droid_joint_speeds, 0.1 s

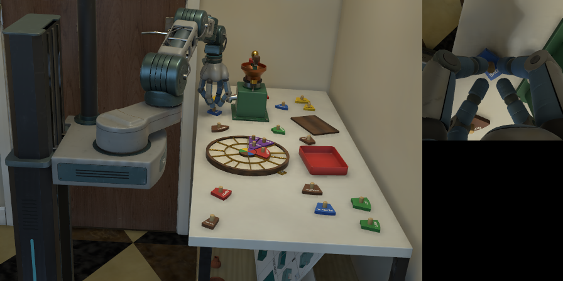R joints -52 -23 61 54 9 63 91, 323 636 47, 7 1 -100, 91 -40 6, 23, tips 0 -21 157, 21 0 157, 0 21 157, -21 0 157. Torso joints 591. Base. Camera 261 -1421 783, 3 92 -40, 100 0 6

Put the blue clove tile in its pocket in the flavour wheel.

[-0.01, 0.00, 0.11, 0.01, -0.03, -0.12, 0.05, 0.91, 0.000, 0.000, 0.000, 0.000, 0.000, 0.000, 0.000, 0.000, 0.000, 0.000, 0.000, 0.000, 0.000, 0.000, 0.000, 0.00]
